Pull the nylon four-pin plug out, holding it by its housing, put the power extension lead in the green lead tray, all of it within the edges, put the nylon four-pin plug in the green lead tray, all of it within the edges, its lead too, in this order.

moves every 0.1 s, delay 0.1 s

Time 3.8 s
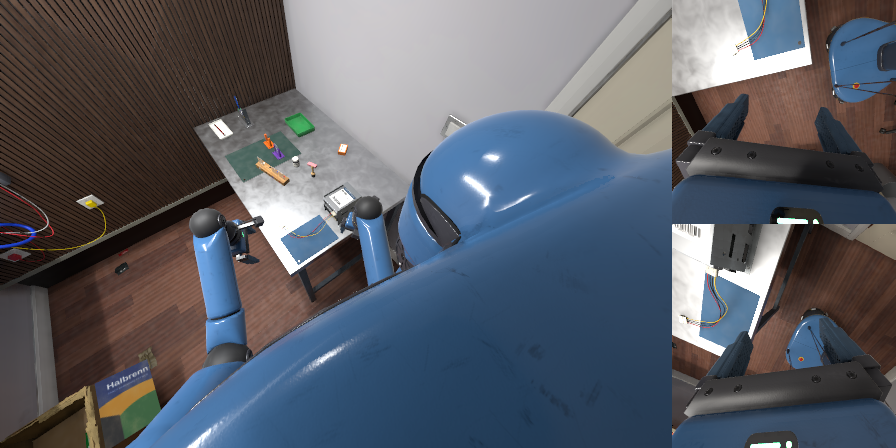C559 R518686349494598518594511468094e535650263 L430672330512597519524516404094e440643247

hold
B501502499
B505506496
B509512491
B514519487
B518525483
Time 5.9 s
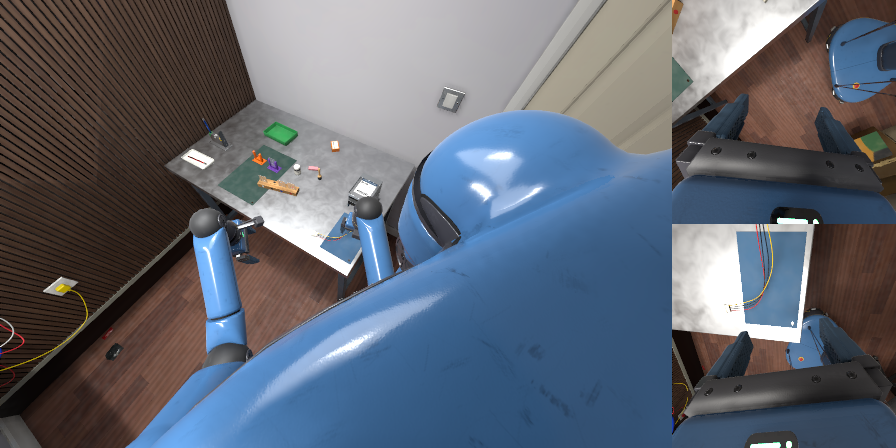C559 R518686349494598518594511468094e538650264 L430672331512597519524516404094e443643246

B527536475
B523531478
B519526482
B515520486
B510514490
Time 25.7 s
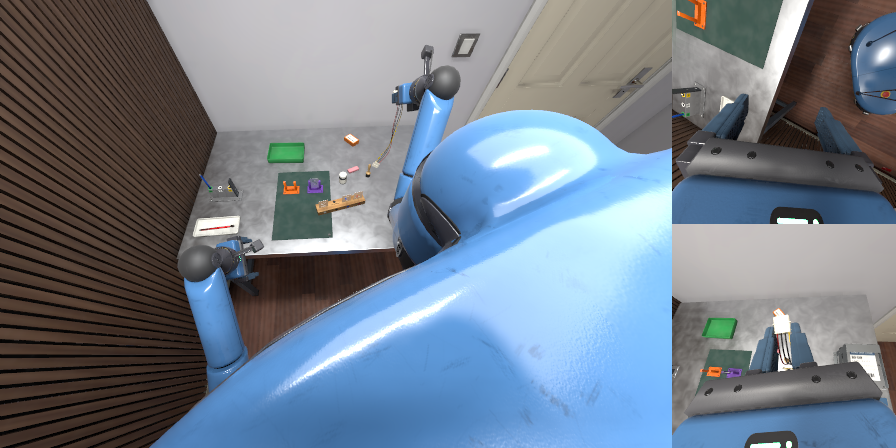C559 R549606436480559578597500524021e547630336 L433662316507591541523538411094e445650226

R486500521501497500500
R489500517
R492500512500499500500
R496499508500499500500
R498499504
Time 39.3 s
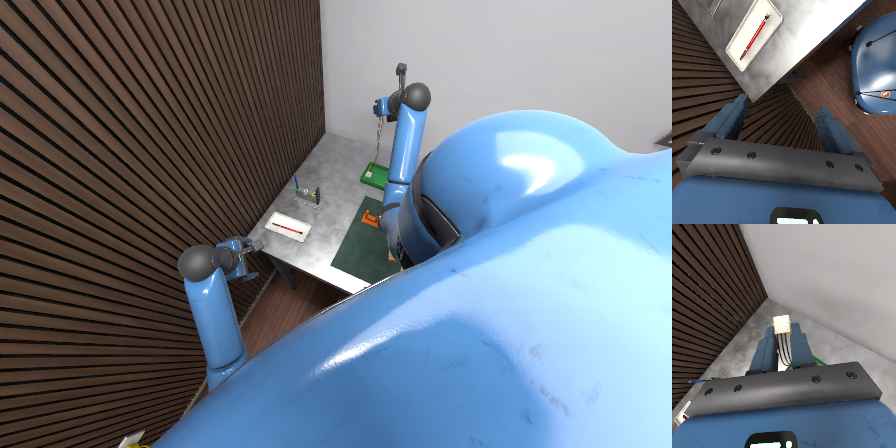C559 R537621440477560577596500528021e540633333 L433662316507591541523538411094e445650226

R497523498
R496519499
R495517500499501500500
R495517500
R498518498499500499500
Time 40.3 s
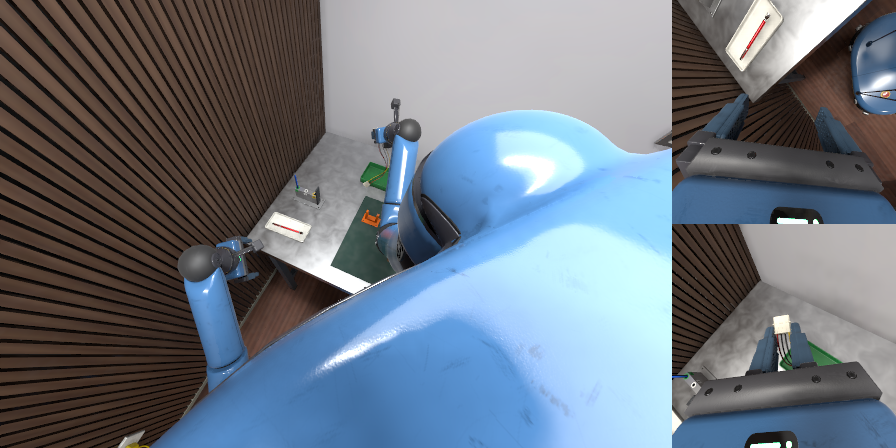C559 R540645436478562576596500528021e539641321 L433662316507591541523538411094e445650226

R521538496498500500500
R518541499498500499500
R512544502497500499500
R505545505497500499500
R498543507496500498500
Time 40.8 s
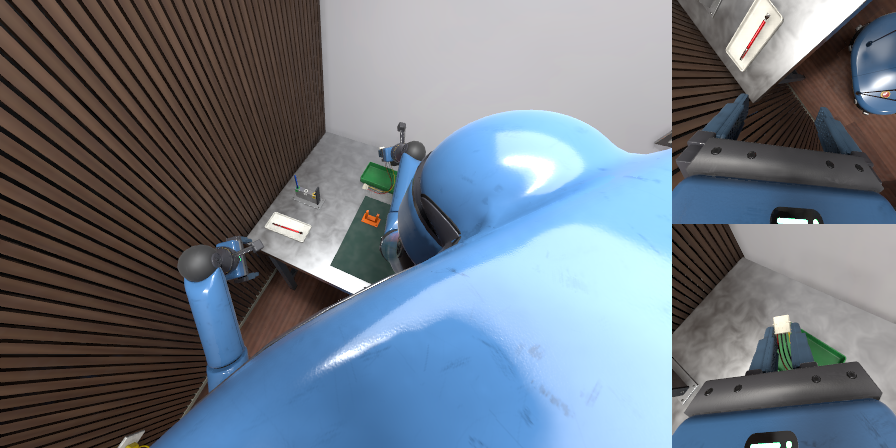C559 R549667436478565572596500528021e542643317 L433662316507591541523538411094e445650226

R492540508495501498500
R491536509495501498500
R493533508496500499500
R497530508496500499500
R501527508496500499500
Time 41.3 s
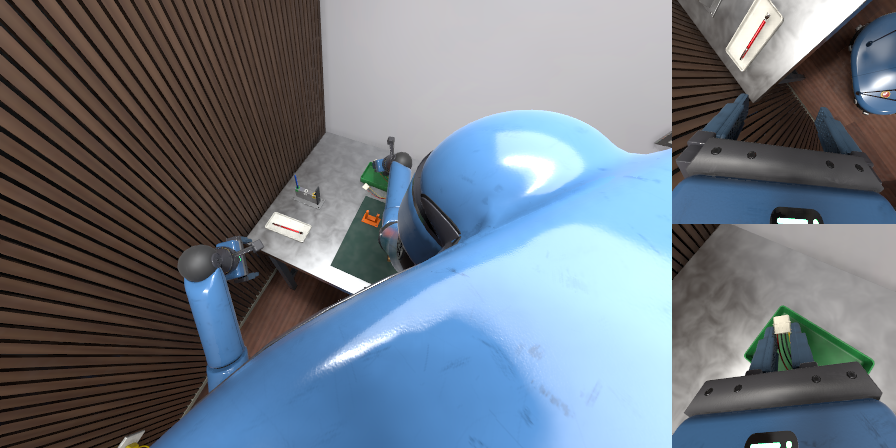C559 R546688440480572567596500528021e541640322 L433662316507591541523538411094e445650226

R502522505496500499500
R502519502497500499500
R501516501497500499500
R500513500498500499500
R500507499
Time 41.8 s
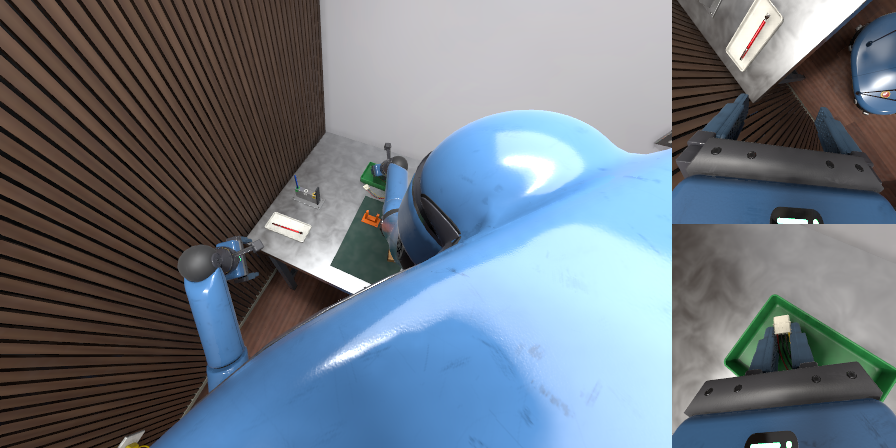C559 R546700443482576562596500528021e542635330 L433662316507591541523538411094e445650226

hold
hold
hold
R500493500
R500485500
R499472499
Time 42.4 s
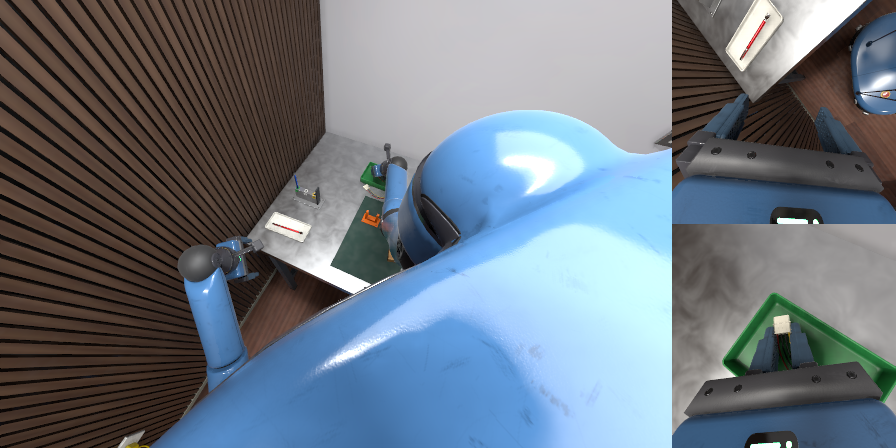C559 R546699442482576562596500528021e542635330 L433662316507591541523538411094e445650226

R497460497
R494451493501500500500
R492450490502500501500
R491459490503500501500
R491469490503499501500
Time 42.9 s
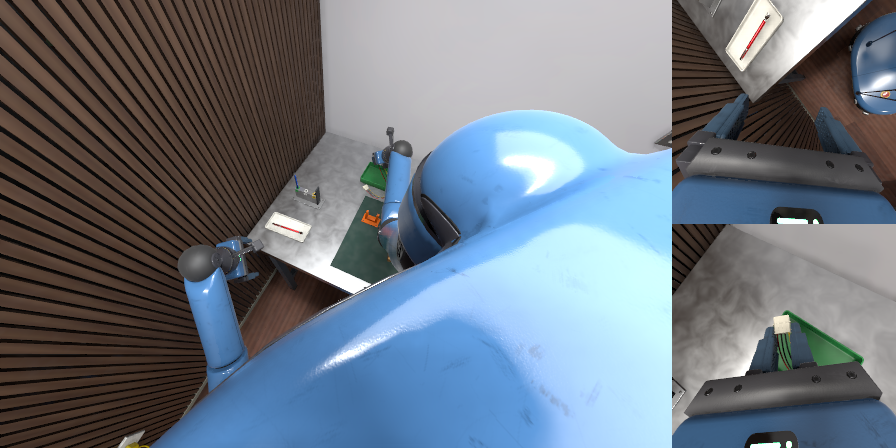C559 R544676439482575564596500528021e540639324 L433662317507591541523538411094e445650226

R492474491502499501500
R492474491502500501500
R492474491503500501500
R492474490503500501500
R492474490502500501500
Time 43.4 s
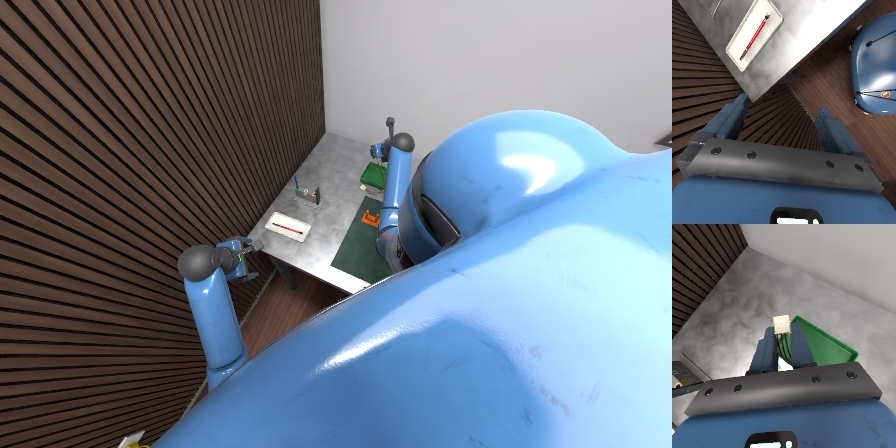C559 R539661434480571567596500528021e539642319 L433662316507591541523538411094e445650226

R491472490502500501500
R489464488504500501500
R488457487505500502500
R490461489505499502500
R493471492505499502500
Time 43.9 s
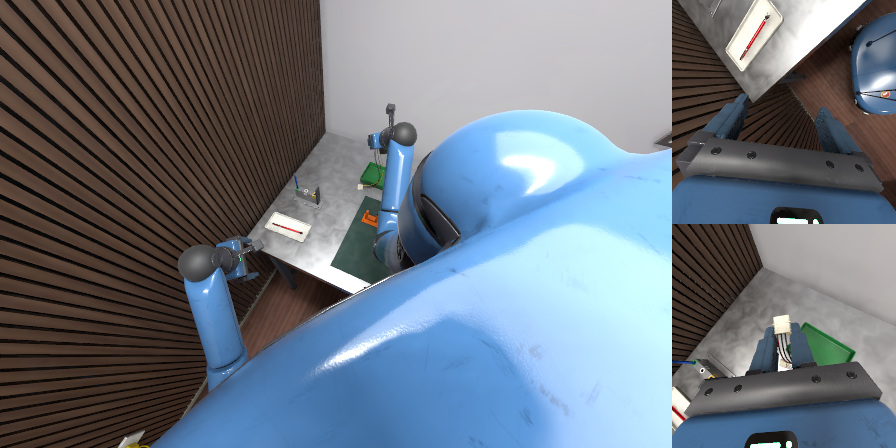C559 R534642427479566572596500528021e537643316 L433662316507591541523538411094e445650226

R497483496505500501500
R499492499504500501500
R500495500
R500494500
R500492500
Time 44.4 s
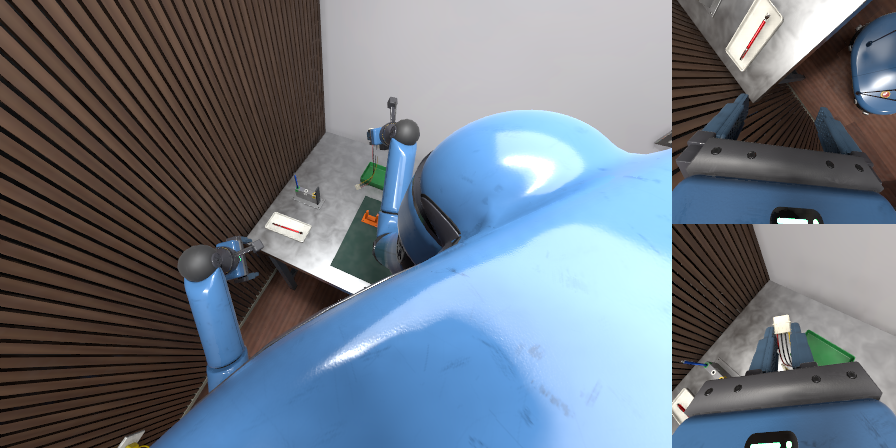C559 R532635426477561576596500528021e537644315 L433662316507591541523538411094e445650226

R500490500501500500500
R500485500
R500480500
R501476501
R501477502
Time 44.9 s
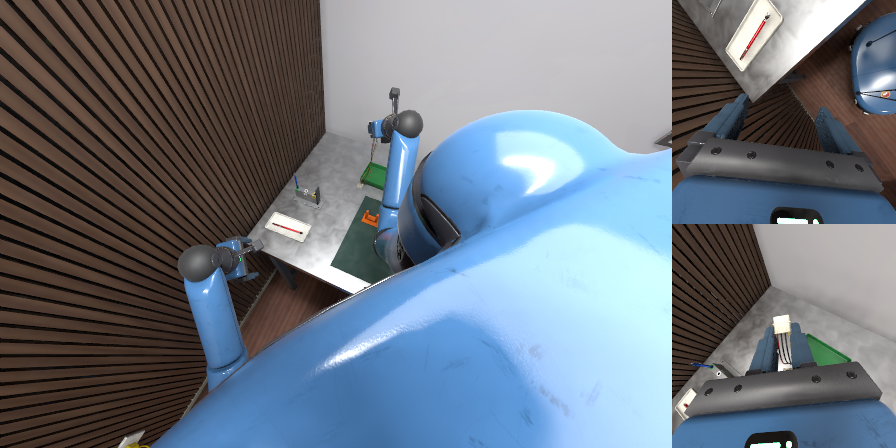C559 R532627426477560577596500528021e537642318 L433662316507591541523538411094e445650226

R501482504
R501489506
R501495508
R501498510
R501500511
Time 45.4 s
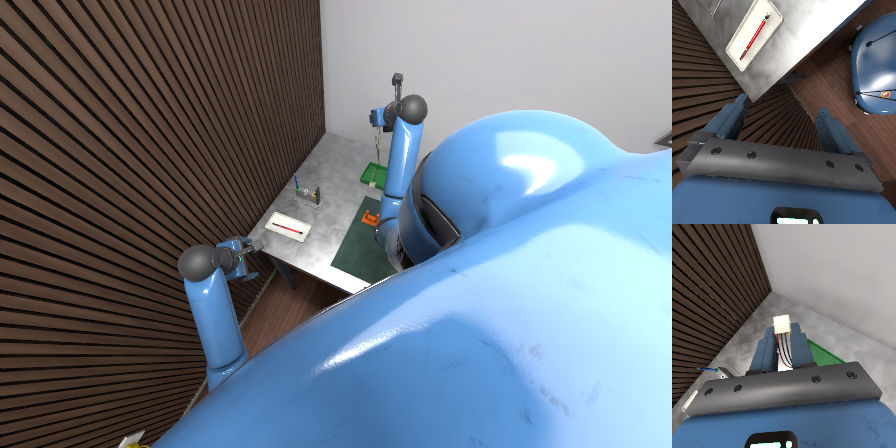C559 R533620429477560577596500528021e538639325 L433662316507591541523538411094e445650226

R502500512
R502499514
R502499515
R502500514
R502500512
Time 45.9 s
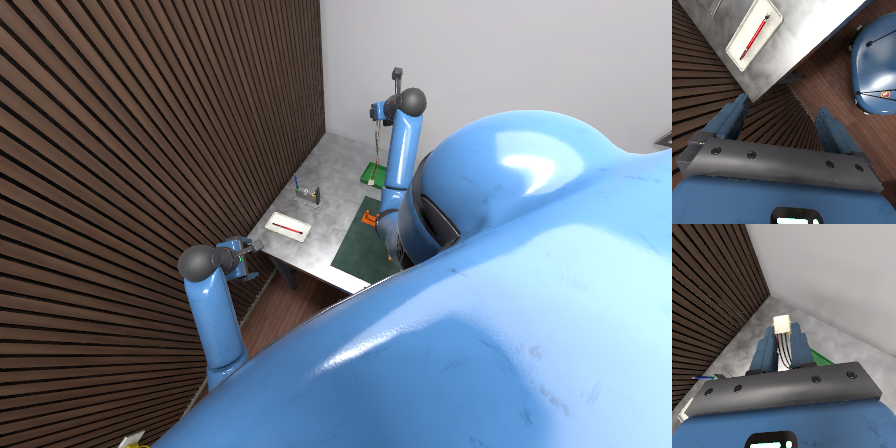C559 R534620437477560577596500528021e539636330 L433662316507591541523538411094e445650226

R502499510
R502499509
R501500507
R501500505
R500499503
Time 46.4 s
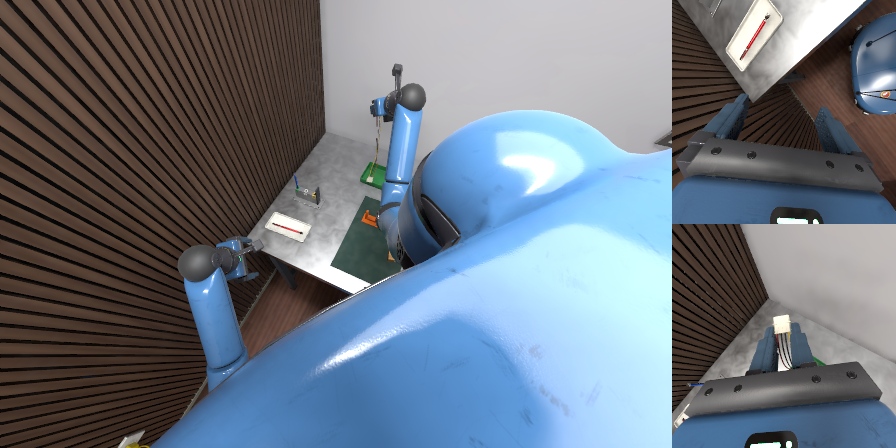C559 R535620442477560577596500528021e539633333 L433662316507591541523538411094e445650226

R500499502
hold
hold
hold
hold
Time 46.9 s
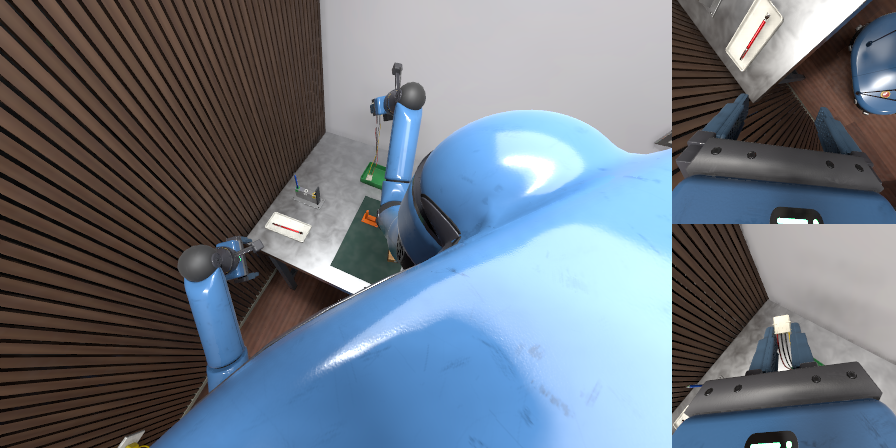C559 R535620443477560577596500528021e539633334 L433662316507591541523538411094e445650226

hold
hold
hold
hold
hold
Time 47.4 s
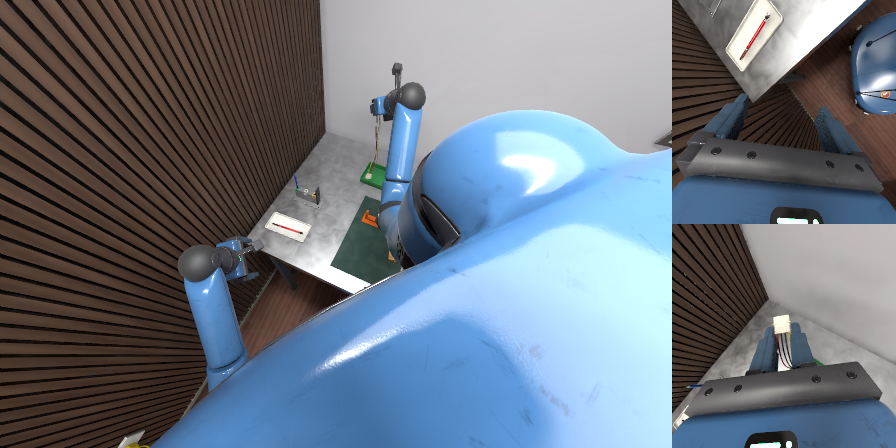C559 R535620443477560577596500528021e539633334 L433662316507591541523538411094e445650226

hold
hold
hold
hold
hold
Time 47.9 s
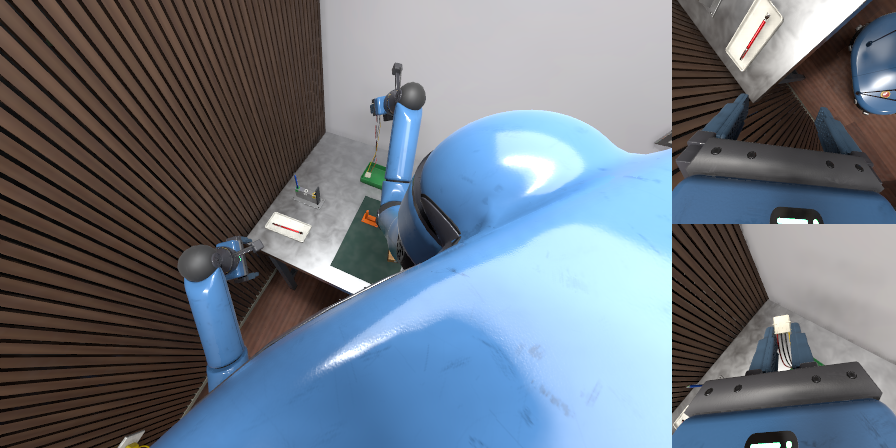C559 R535620443477560577596500528021e539633334 L433662316507591541523538411094e445650226

hold
hold
hold
hold
hold
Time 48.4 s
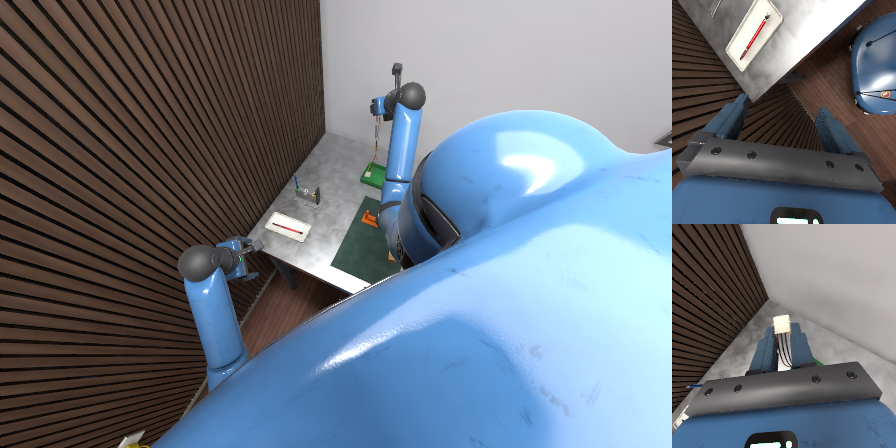C559 R535620443477560577596500528021e539633334 L433662316507591541523538411094e445650226

hold
hold
hold
hold
hold
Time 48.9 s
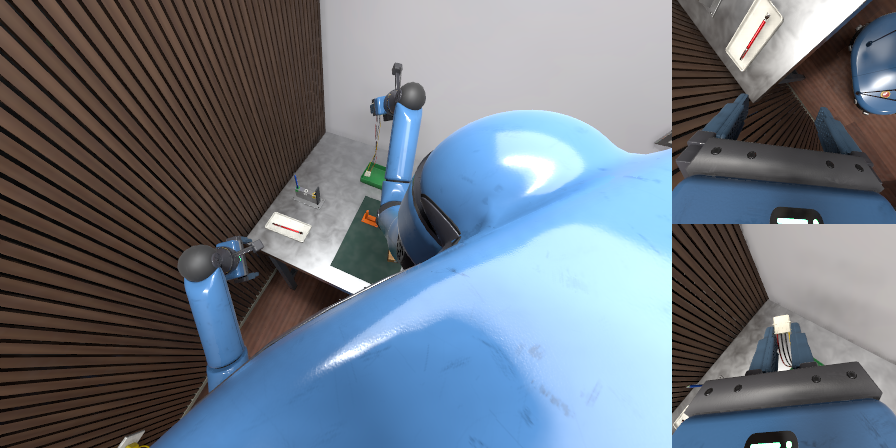C559 R535620443477560577596500528021e539633334 L433662316507591541523538411094e445650226

hold
hold
hold
hold
hold
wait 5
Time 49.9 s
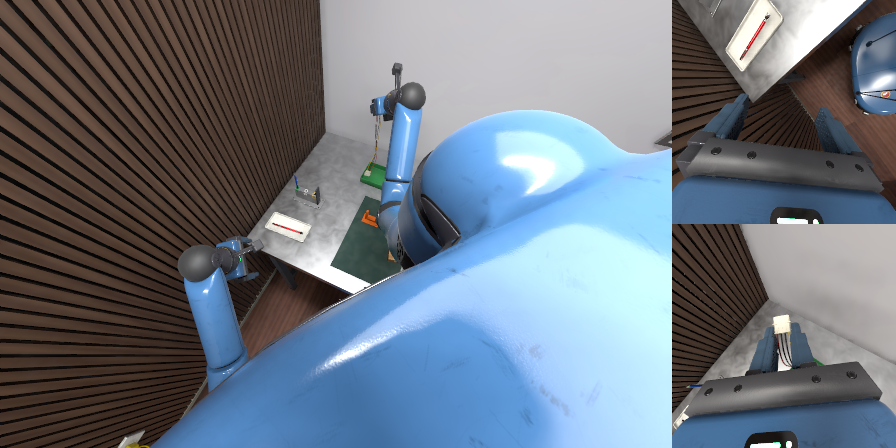C559 R535620443477560577596500528021e539633334 L433662316507591541523538411094e445650226

hold
hold
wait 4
R502503502
R504506503
R506509505
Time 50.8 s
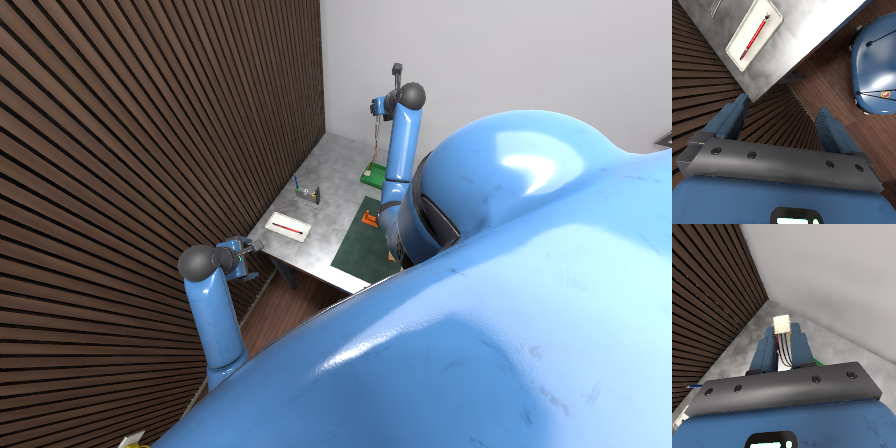C559 R535621443478560577596500528021e540633334 L433662316507591541523538411094e445650226

R506512506
R505514506
R504515504
R500514501
R497513498499500500500
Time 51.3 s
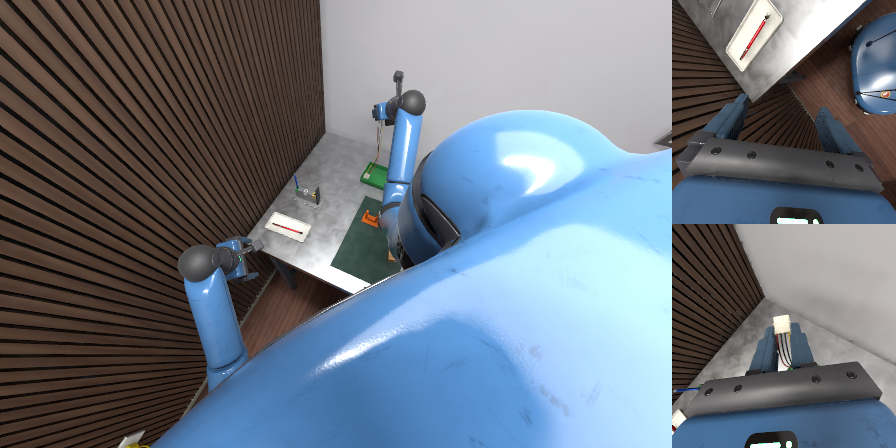C559 R538628446477560577596500528021e540633333 L433662316507591541523538411094e445650226

R495512497
R494512497499500500500
R494511497
R496508497
R498504498
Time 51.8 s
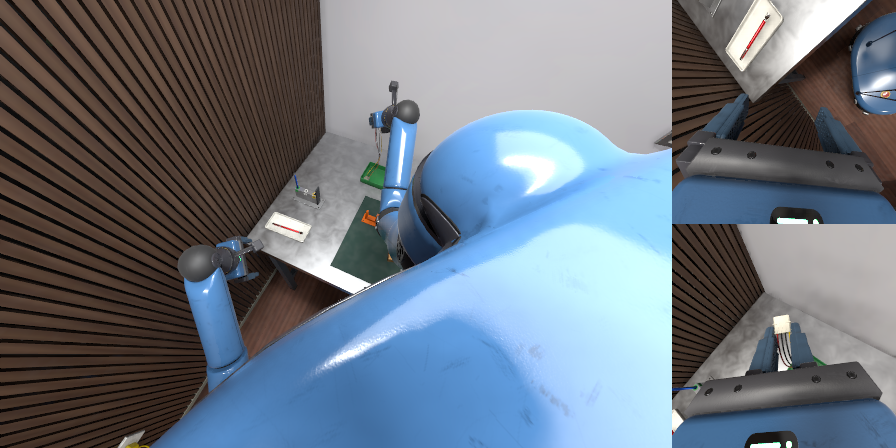C559 R535634445477561576596500528021e539635330 L433662316507591541523538411094e445650226

hold
hold
hold
hold
hold
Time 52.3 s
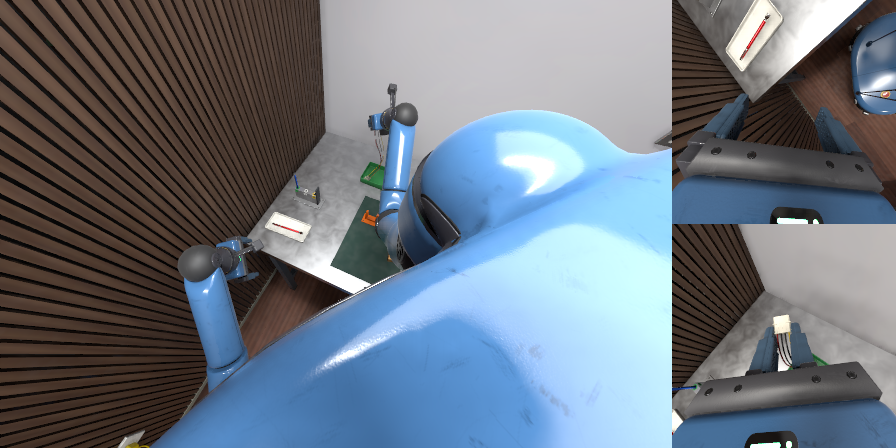C559 R535636444477561576596500528021e539636329 L433662316507591541523538411094e445650226

hold
R503505496
R506511492
R510517488
R514523486499500499500
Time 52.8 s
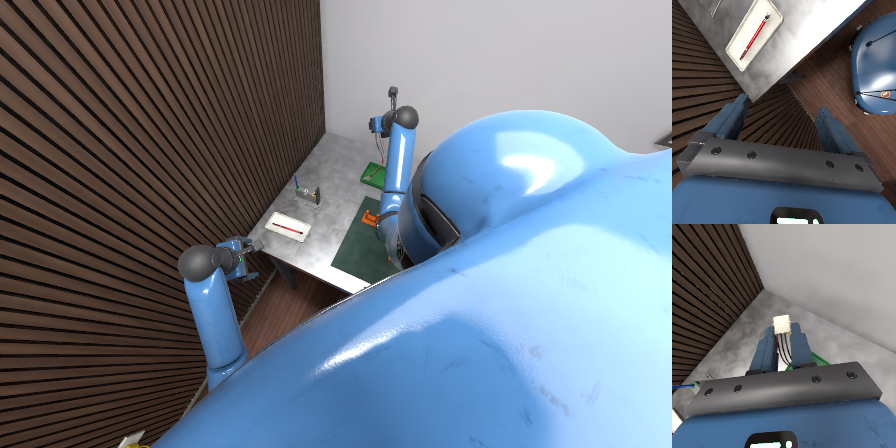C559 R536638443477561576596500528021e539637327 L433662316507591541523538411094e445650226

R518529486
R521534488498500500500
R520539492498500500500
R517542496498501499500
R511545500497501499500
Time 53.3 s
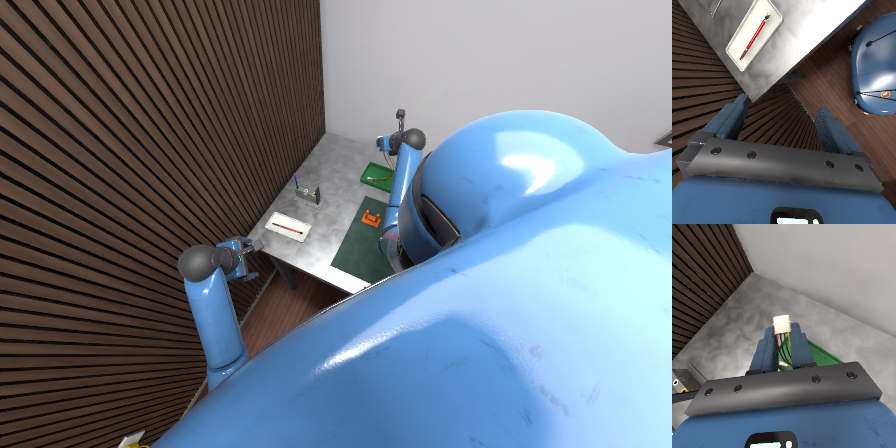C559 R546655437478563574596500529021e541642319 L433662317507591541523538411094e445650226

R505544503497500499500
R497542506496500498500
R491540507495500498500
R491537508495500498500
R493534508496500499500
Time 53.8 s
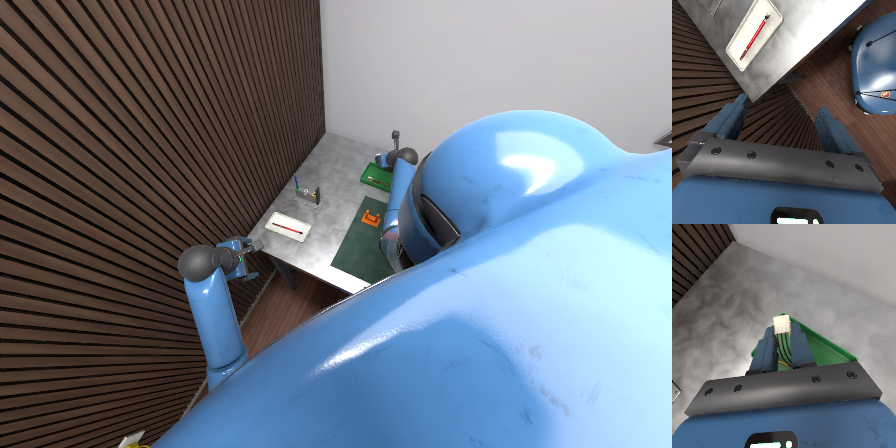C559 R547679439479569570596500528021e541641320 L433662316507591541523538411094e445650226

R497530508496500499500
R501527507495500498500
R502522505496500499500
R501518502497500499500
R501516500498501499500
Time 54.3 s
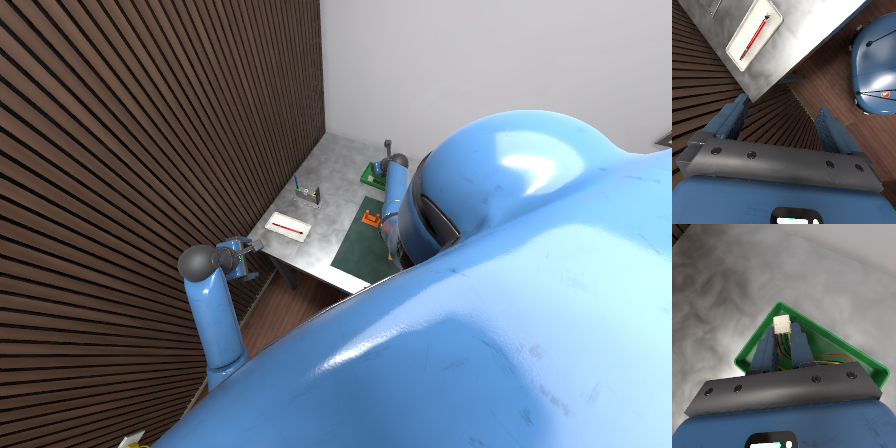C559 R545695443481575564596500528021e542636328 L433662316507591541523538411094e445650226

R500513500498500499500
R499507499
R500501500
hold
hold
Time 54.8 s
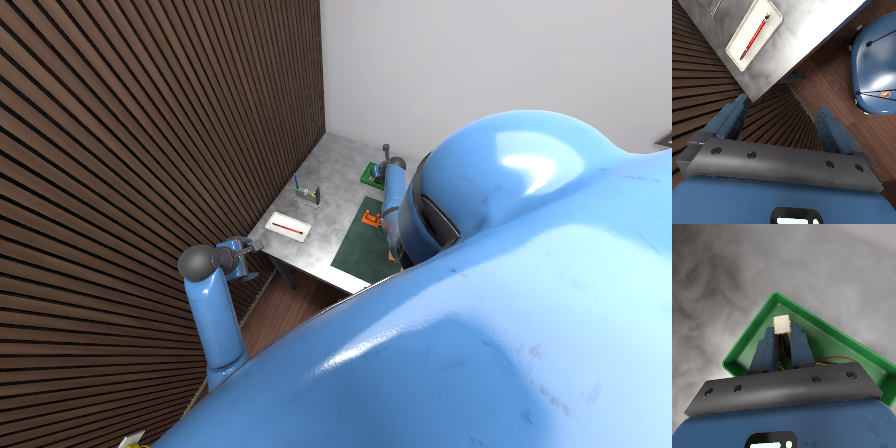C559 R546701443482577562596500528021e542634331 L433662316507591541523538411094e445650226

hold
hold
R500499500500500500511
hold
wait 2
R500497499
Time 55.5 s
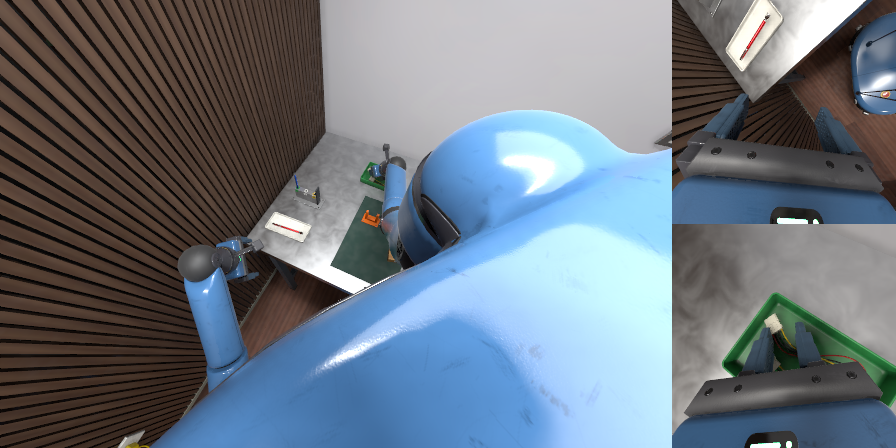C559 R546701443482577562596500528032e542634331 L433662316507591541523538411094e445650226

R501491498
R501484495
R502476492501500500500
R503472488502500501500
R505470485503500501500
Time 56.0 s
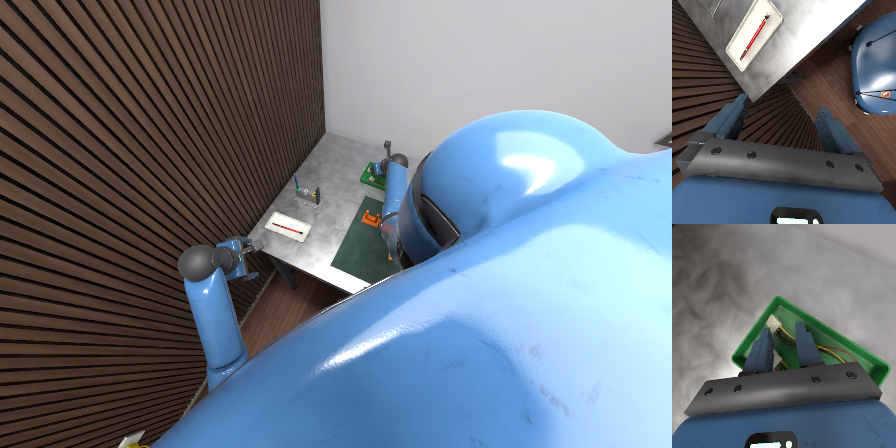C559 R546694441482576562596500528032e541637327 L433662316507591541523538411094e445650226

R506468480504500502500
R508465475506500502500
R508465472508500502500
R507468474507500502500
R506474479506500502500
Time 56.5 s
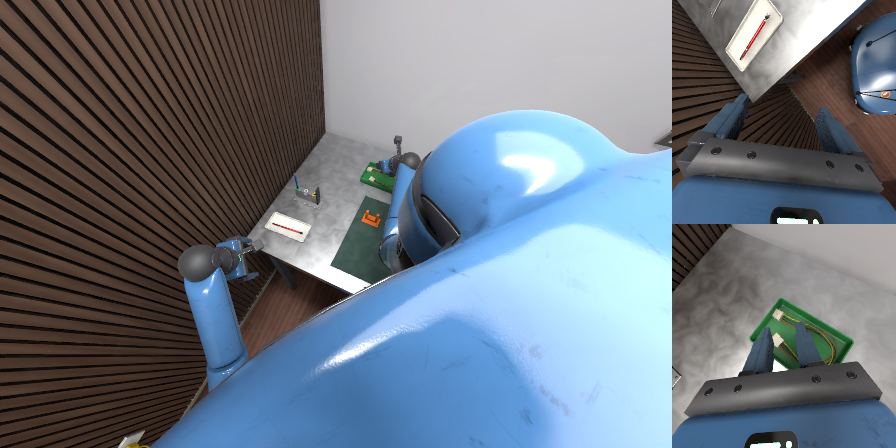C559 R550676429480569569596500528032e541645312 L433662316507591541523538411094e445650226

R504482486504500502500
R503491493502500501500
R501497498
hold
hold
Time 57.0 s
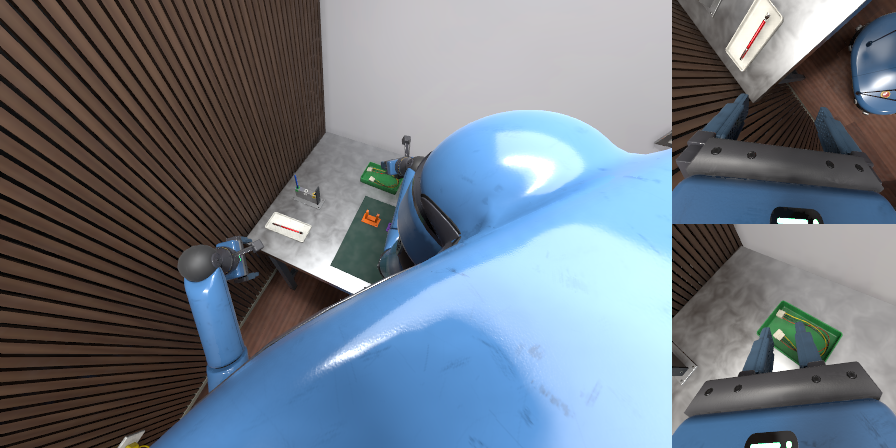C559 R552668422479564574596500528032e540647305 L433662317507591541523538411094e445650226

hold
hold
hold
hold
hold
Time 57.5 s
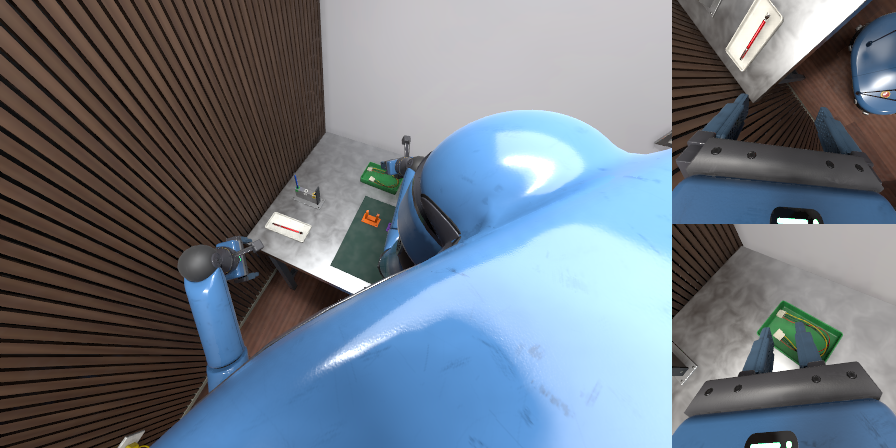C559 R552668422479564574596500528032e540647305 L433662317507591541523538411094e445650226

hold
hold
hold
hold
hold
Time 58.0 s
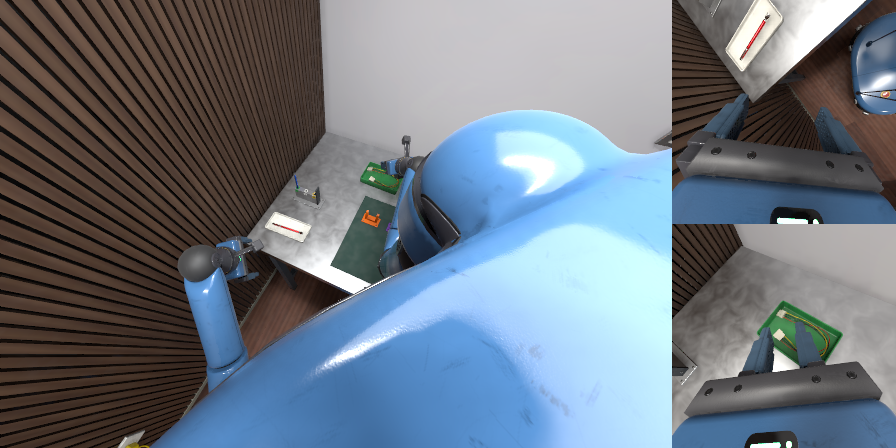C559 R552668422479564574596500528032e540647305 L433662316507591541523538411094e445650226

hold
hold
hold
hold
hold
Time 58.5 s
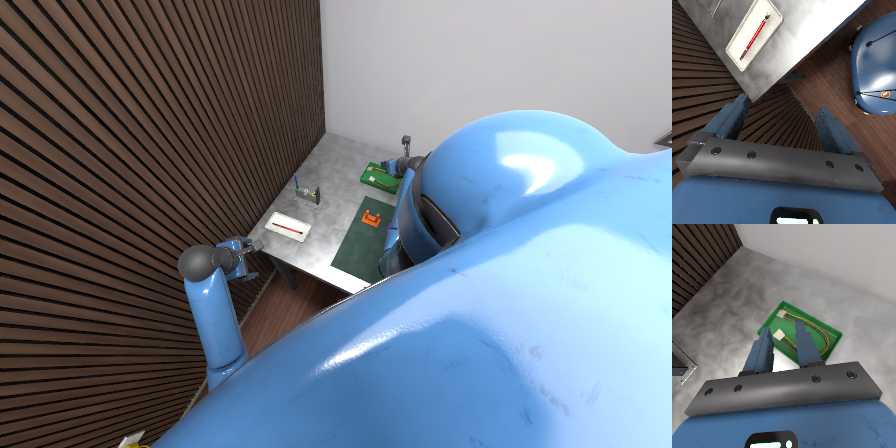C559 R552668422479564574596500528032e540647305 L433662316507591541523538411094e445650226

hold
hold
hold
hold
hold
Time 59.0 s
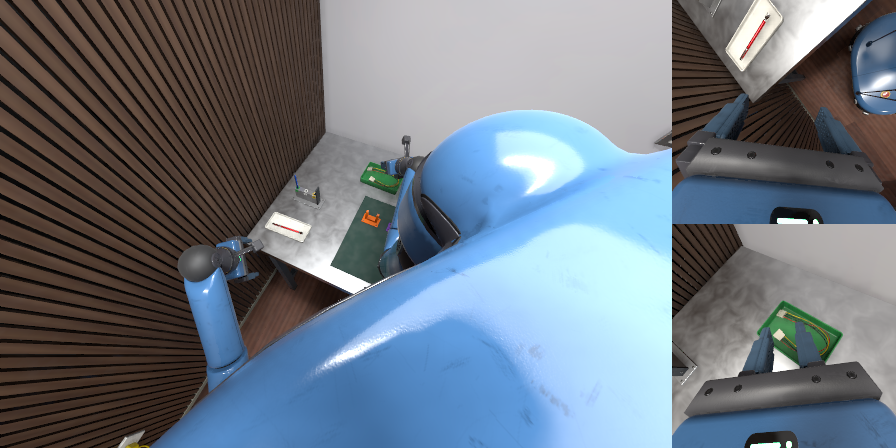C559 R552668422479564574596500528032e540647305 L433662316507591541523538411094e445650226

hold
hold
hold
hold
hold
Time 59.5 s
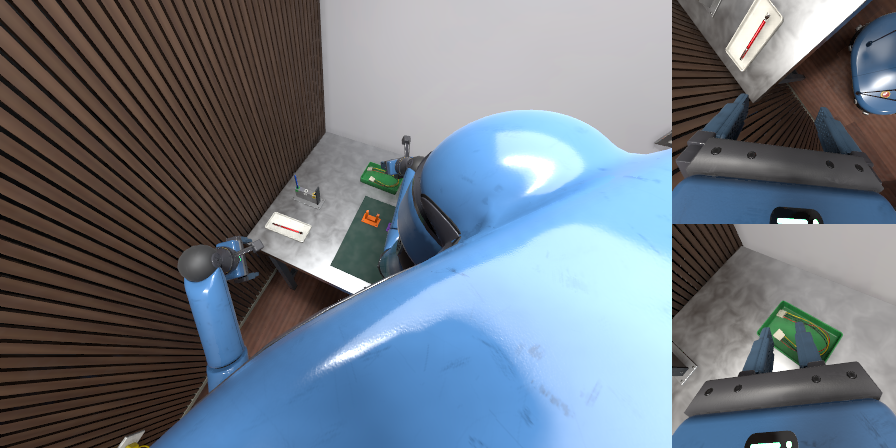C559 R552668422479564574596500528032e540647305 L433662316507591541523538411094e445650226

done
